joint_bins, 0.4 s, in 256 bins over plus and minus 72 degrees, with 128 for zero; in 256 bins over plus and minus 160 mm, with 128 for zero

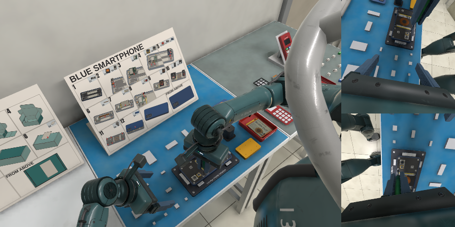R joints 47 36 -66 123 -121 104 162, 337 -119 884, 1 0 -100, 100 6 1, 12. L joints 45 31 -63 97 85 -69 -55, 403 9 867, -16 -62 -76, -97 26 0, 100. Torso joints 425. Base. Camera 151 191 1525, 46 -48 -75, -77 -64 -7

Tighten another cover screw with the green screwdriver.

132 129 126 129 132 128 109 0 128 128 128 128 128 128 128 231 128 128 128 128
